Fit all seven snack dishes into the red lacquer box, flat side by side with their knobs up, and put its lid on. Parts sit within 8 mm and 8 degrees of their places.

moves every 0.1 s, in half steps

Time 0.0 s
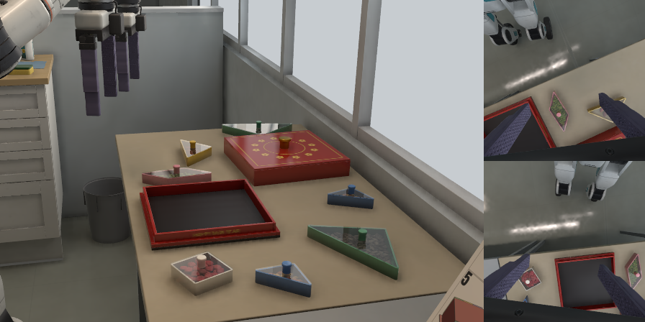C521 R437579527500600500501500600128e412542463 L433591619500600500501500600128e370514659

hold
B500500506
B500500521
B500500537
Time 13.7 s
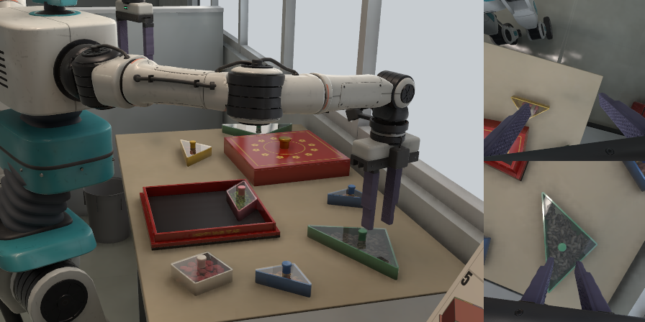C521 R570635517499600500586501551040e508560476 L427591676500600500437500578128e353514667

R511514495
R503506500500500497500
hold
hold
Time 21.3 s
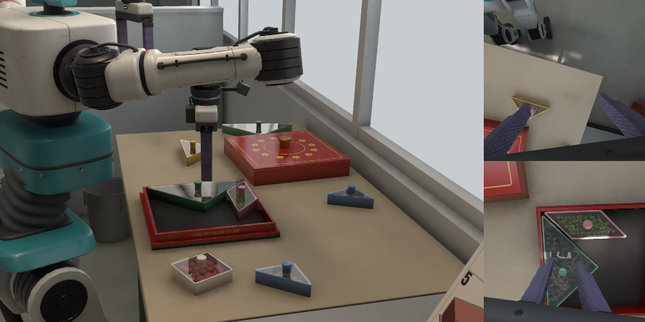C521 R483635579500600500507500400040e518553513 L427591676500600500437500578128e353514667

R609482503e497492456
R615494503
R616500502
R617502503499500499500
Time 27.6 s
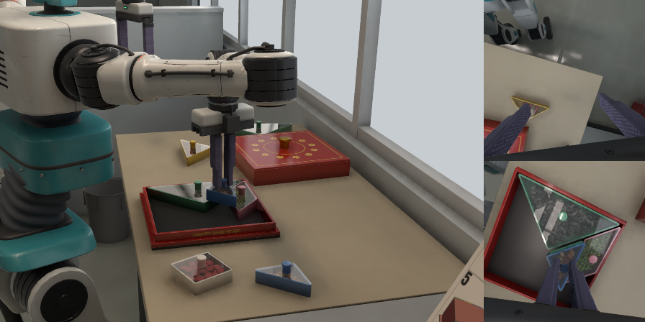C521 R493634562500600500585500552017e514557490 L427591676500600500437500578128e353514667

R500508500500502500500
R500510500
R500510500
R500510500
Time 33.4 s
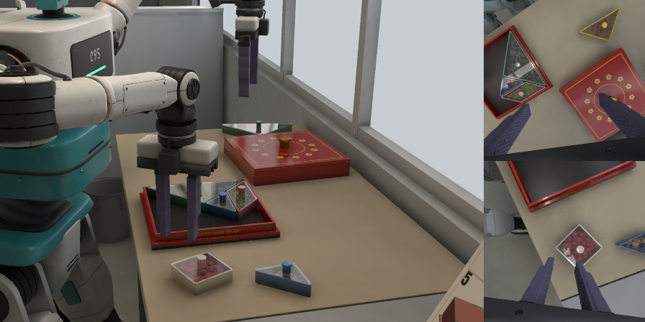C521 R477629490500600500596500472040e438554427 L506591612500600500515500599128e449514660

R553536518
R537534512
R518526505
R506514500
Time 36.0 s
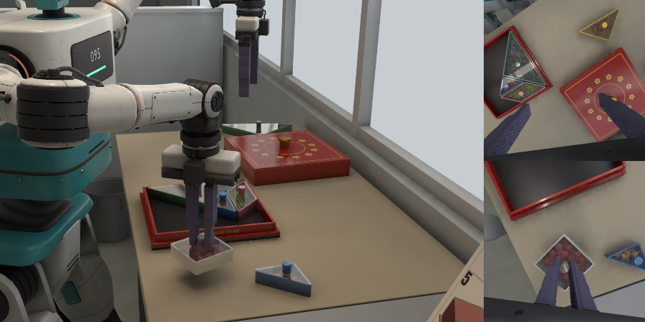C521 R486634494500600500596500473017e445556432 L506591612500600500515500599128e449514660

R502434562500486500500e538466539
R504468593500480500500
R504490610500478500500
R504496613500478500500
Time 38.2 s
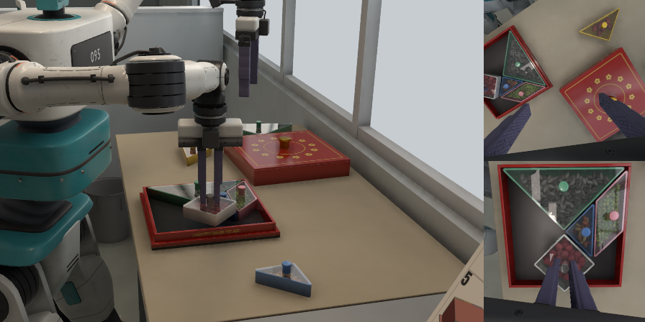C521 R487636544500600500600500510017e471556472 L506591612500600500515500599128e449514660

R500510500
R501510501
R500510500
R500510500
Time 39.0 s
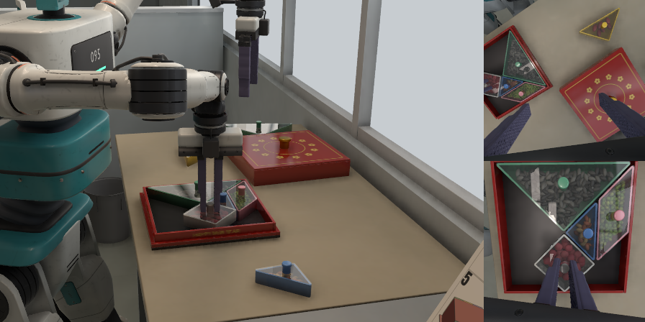C521 R487641544500600500600500510017e471558472 L506591612500600500515500599128e449514660

R500510500
R500508500499502499523
R500504500
R500502500500500500500
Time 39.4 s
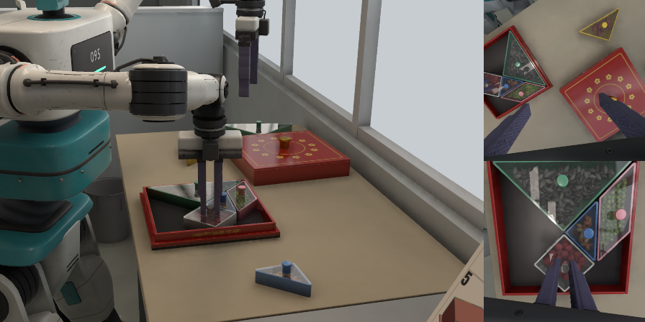C521 R487642544500600500600500509017e472559473 L506591612500600500515500599128e449514660

hold
hold
hold
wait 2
R503474494
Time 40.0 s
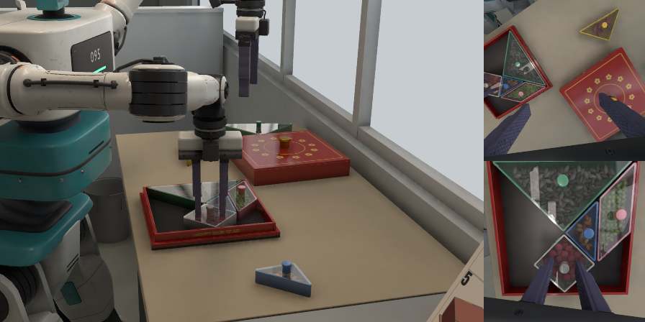C521 R487642544500600500600500509040e472559473 L506591612500600500515500599128e449514660

R510452485
R531452454
R549468422
R564484405
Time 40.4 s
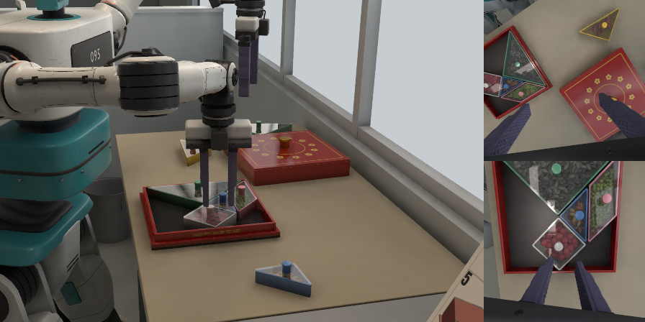C521 R493633535500600500600500509040e469555465 L506591612500600500515500599128e449514660

R565496401
R565500401
R565500401
R565500401
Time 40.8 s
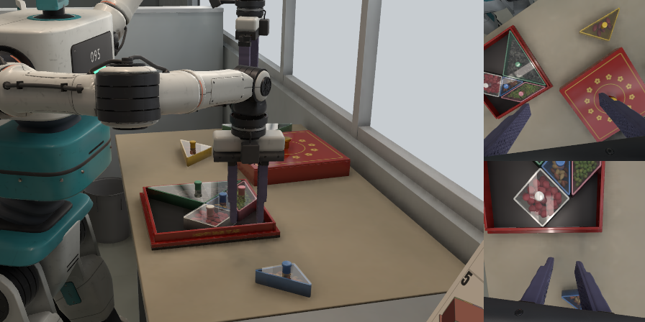C521 R508633513500600500600500510040e463556453 L506591612500600500515500599128e449514660

R565500401
R562504406
R555510416e493504490
R538518441
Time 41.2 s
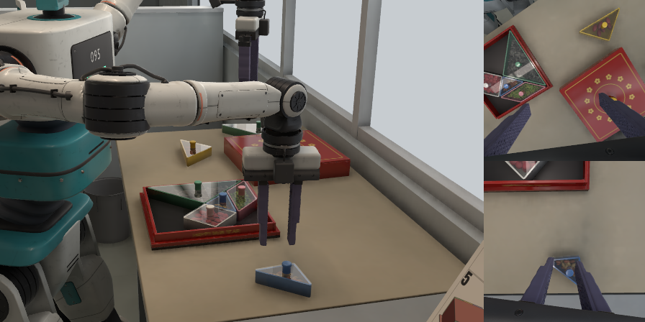C521 R521634493499600500600501509040e461558449 L506591612500600500515500599128e449514660

R520518469
R509514489
hold
hold
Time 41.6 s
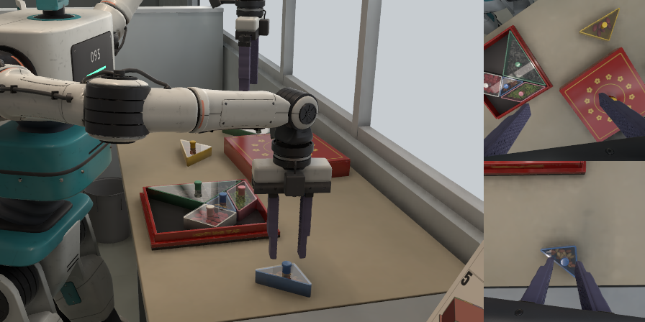C521 R524637489500600500600500509040e461559449 L506591612500600500515500599128e449514660

hold
hold
R500508500
R500518500
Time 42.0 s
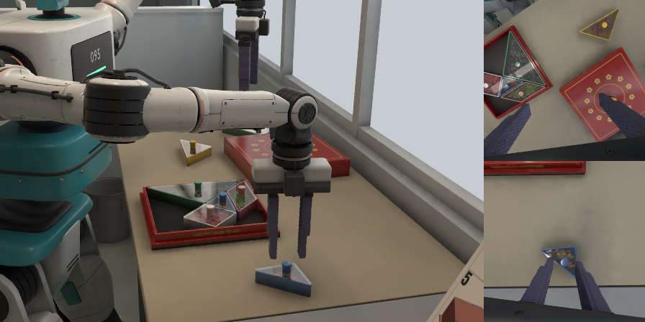C521 R524637489500600500600500509040e461560449 L506591612500600500515500599128e449514660

R499528501
R500530503
R500526500
R500516500
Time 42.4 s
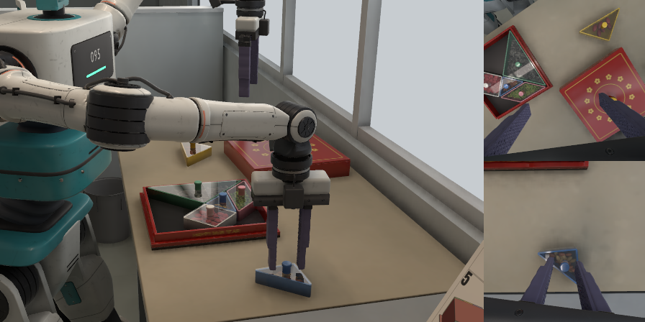C521 R524643489500600500600500509040e462562450 L506591612500600500515500599128e449514660

R500508500
hold
hold
R500500500500500500460
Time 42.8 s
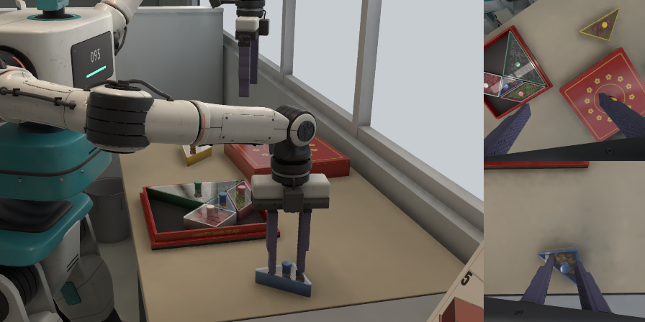C521 R524644489500600500600500509040e462563450 L506591612500600500515500599128e449514660

hold
hold
hold
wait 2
R500496500
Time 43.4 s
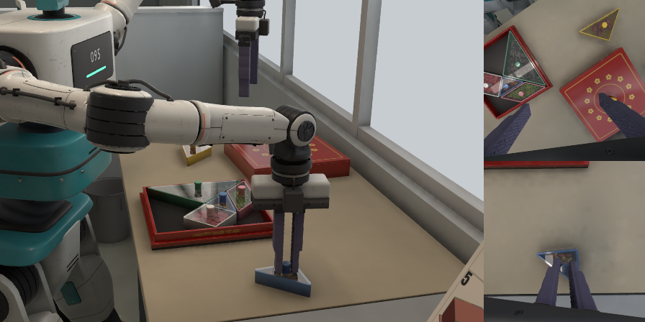C521 R524644489500600500600500509017e462563450 L506591612500600500515500599128e449514660

R500474500
R499448501
R490424510500494500500
R476414521500488500500
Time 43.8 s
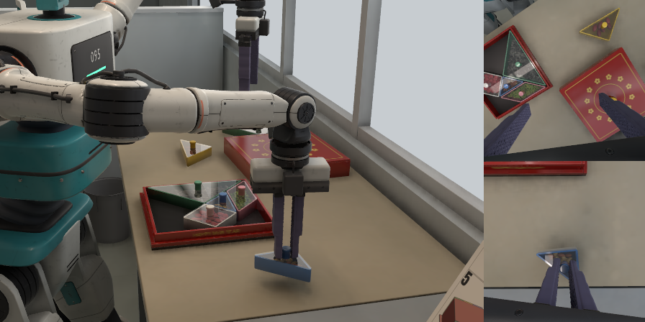C521 R524637490500600500600500510017e461558449 L506591612500600500515500599128e449514660

R451436542500478500500
R428468561501470501500
R417490572500468503500e493486493
R415496573500468503500e499486501
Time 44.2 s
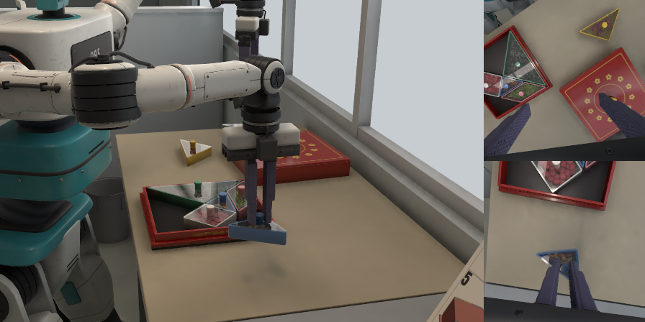C521 R509625502501600500595499531017e458553446 L506591612500600500515500599128e449514660

R414500575501468501500e503492506
R414502575501466501500e510494516
R417500575501466501500
R417502575500466503500
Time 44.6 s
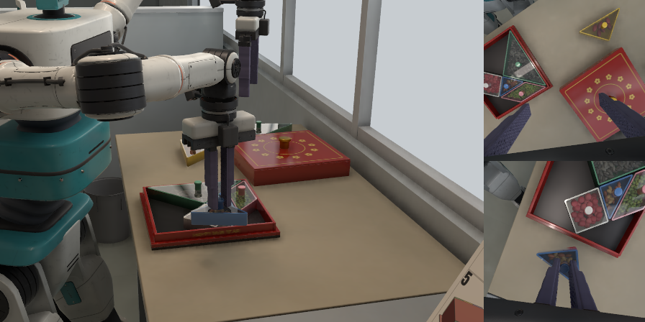C521 R491625518501600500584499554017e460551449 L506591612500600500515500599128e449514660

R418510571501468501500
R427520562501472501500
R451532542501480501500
R478538521500488500500
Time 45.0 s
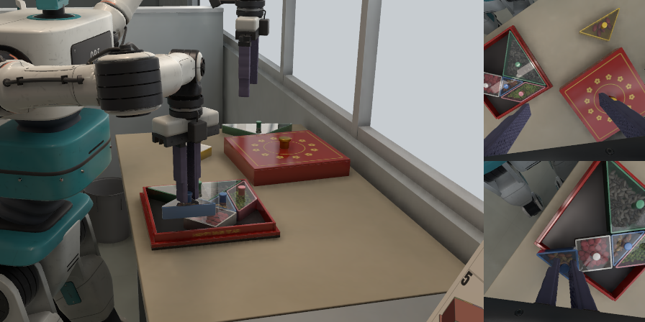C521 R476629530500600500572500570017e465553456 L506591612500600500515500599128e449514660

R493530507
R500514500
R500504500
hold
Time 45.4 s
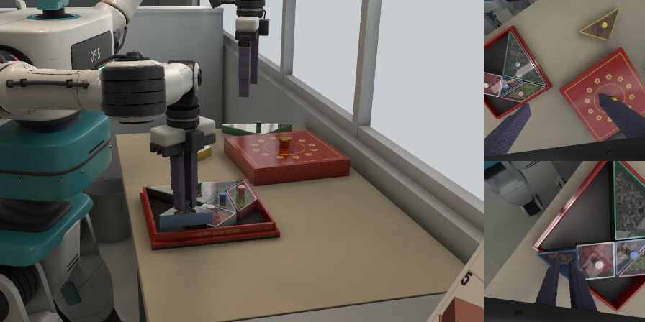C521 R475634531500600500570500571017e465555457 L506591612500600500515500599128e449514660

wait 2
R501502499
R500506497
R499510499
R500510500
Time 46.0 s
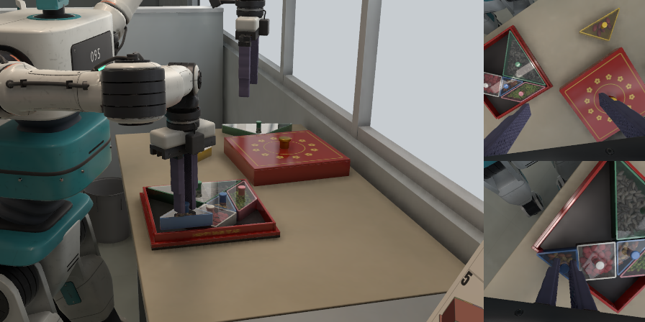C521 R475635531500600500570500571017e465556457 L506591612500600500515500599128e449514660

R500510500
R500510500
R500510500
R501512499
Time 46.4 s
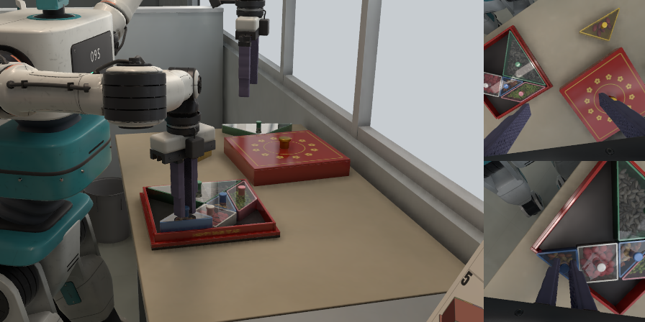C521 R475637531500600500570500571017e466557457 L506591612500600500515500599128e449514660

R501512499
R499510499
R499510499
R499512499
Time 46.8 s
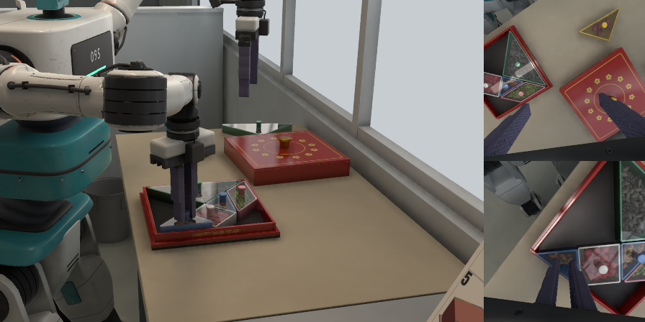C521 R475640531500600500570500571017e466558457 L506591612500600500515500599128e449514660

R501512499
R501512499
R501510499500500500523
hold
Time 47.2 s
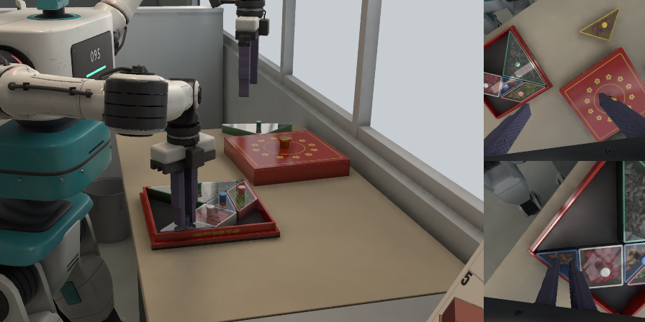C521 R475642531500600500570499571017e466560457 L506591612500600500515500599128e449514660

hold
hold
hold
R499502501
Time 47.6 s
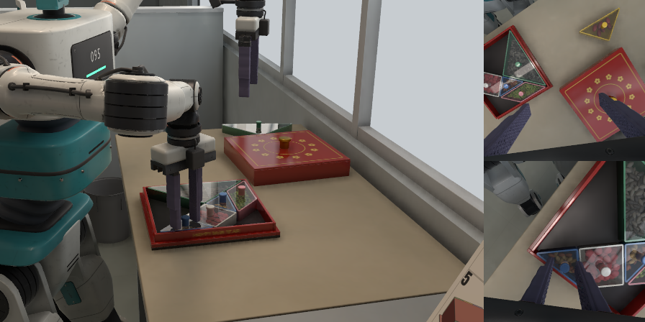C521 R475642531500600500570500571040e466560457 L506591612500600500515500599128e449514660

hold
hold
hold
R499474493e496478499
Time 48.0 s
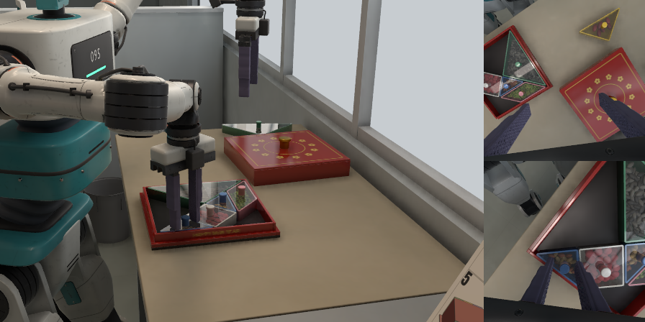C521 R474642531500600500570500571040e466560458 L506591612500600500515500599128e449514660

R498450480
R494452442
R488464404
R484456391
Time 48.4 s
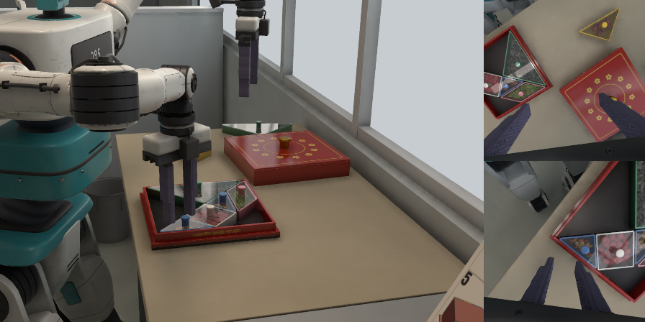C521 R473632516501600501570499571040e458554446 L506591612500600500515500599128e449514660

R485442395499500501500
R485434401
R486432402e409478438
R486434405
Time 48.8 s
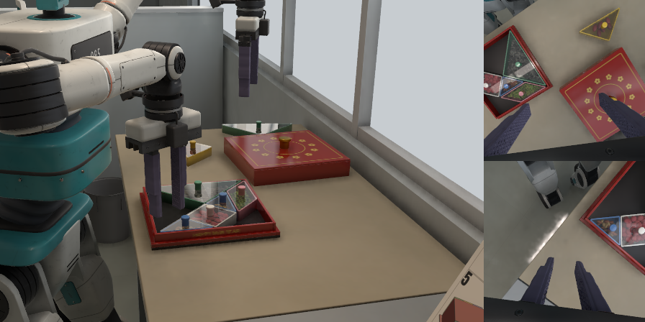C521 R470618494501600501570499571040e438550428 L506591612500600500515500599128e449514660

R489440414
R491456436
R495472460
R499486482
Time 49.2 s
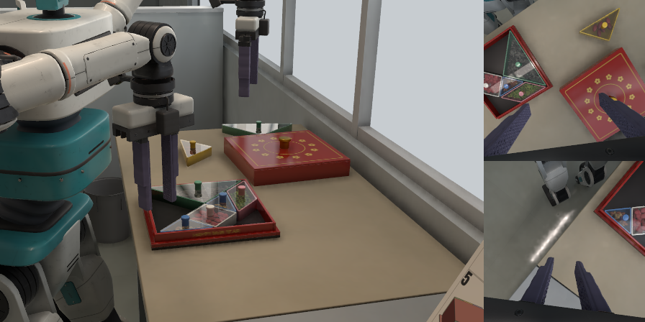C521 R468609482500600501570499571040e425550421 L506591612500600500515500599128e449514660

hold
hold
hold
L501500501
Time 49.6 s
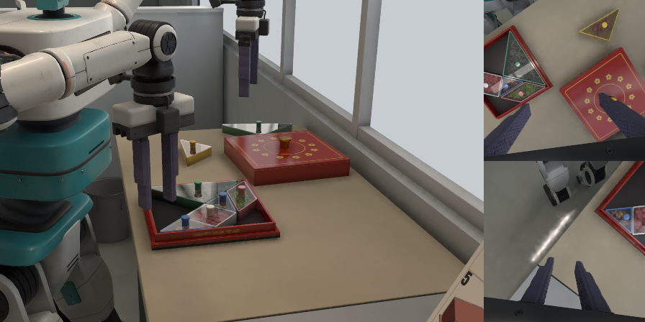C521 R468609482500600500570500571040e425550421 L506591612500600500515500599128e449514660

L504496507
L508492517500500497500
L514488529500500494500e484498510
L518482538500498492500e479498512
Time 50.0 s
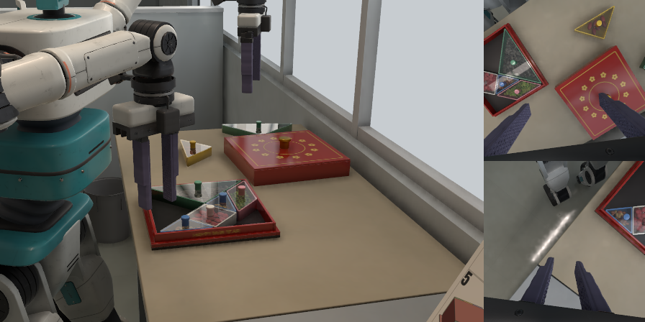C521 R468609482500600500570500571040e425550421 L508589617503600500515499599128e448514661

L522476551502498490500e474500517
L524472565502498490500e470504521
L526468578502498487500e466506525
L523466587502500487500e461510529
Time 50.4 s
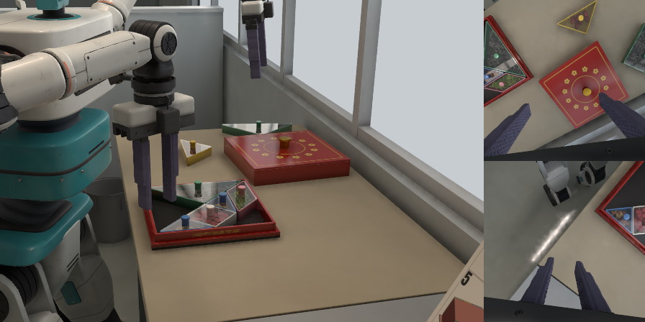C521 R468609482500600500570500571040e425550421 L514583632511599501513498599128e441515666

L520466598502500487500e458514529
L515470608502498487500e456518532
L508474615504498487500e454524533
L499478620503500489500e454530533
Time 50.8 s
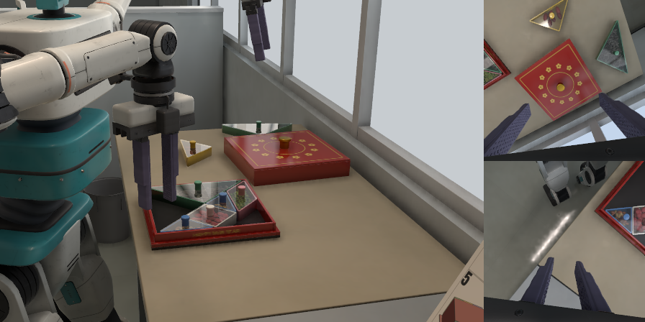C521 R468609482500600500570500571040e425550421 L516577652520598501513496599128e431519673

L492488624502502490500e457536533
L487498624503502492500e460540533
L479510623503504494500e464548532
L475524616501506496500e470552529
